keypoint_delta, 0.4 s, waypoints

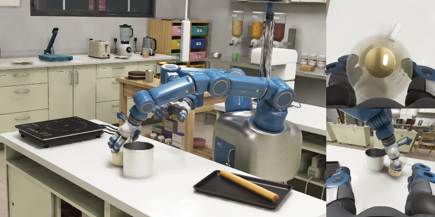R 40 459 1959, -58 23 -78, -80 0 60, 115, tips 0 -72 116, 15 70 118, -15 70 118. L -144 561 1867, -38 88 29, 60 0 80, 77, tips 0 50 116, 15 -50 117, -15 -48 117. Camera 650, 1 21 98, 100 -4 0

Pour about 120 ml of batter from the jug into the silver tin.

R500500500t500500500i500500500m500500500 L500475501479498489514504501t500480497i500518498m500517498
